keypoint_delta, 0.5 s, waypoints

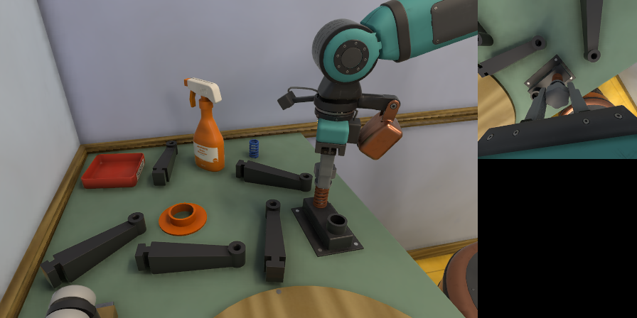R 158 320 488, 0 100 0, 26 0 97, 39. Camera 424, 0 50 86, 100 1 0

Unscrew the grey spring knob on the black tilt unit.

R500500500494500486506500513
